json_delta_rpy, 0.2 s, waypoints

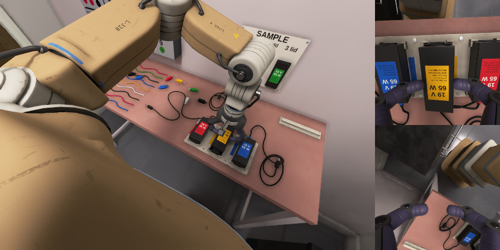R 290 -236 206, 0 0 -100, -64 77 0, 27, tips 0 -22 130, 0 21 130. L 377 142 48, 0 0 -100, -19 98 0, 43, tips 0 31 130, 0 -28 131. Base. Head 42 54. Camera 71 48 524, 43 39 -81, 67 -74 0

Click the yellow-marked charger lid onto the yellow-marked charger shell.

{"right": {"position": {"x": -0.1, "y": 0.2, "z": 0.0}, "rotation": {"roll": -0.1, "pitch": 0.0, "yaw": 0.0}, "grip": 0.21, "thumb": {"thumb_x": 0.0, "thumb_y": 0.1, "thumb_z": 0.0}, "index": {"index_x": 0.0, "index_y": -0.5, "index_z": 0.0}}, "left": {"position": {"x": 0.0, "y": 1.9, "z": -0.2}, "grip": 0.22, "thumb": {"thumb_x": 0.0, "thumb_y": -5.5, "thumb_z": -1.5}, "index": {"index_x": 0.0, "index_y": 10.4, "index_z": -4.0}}}
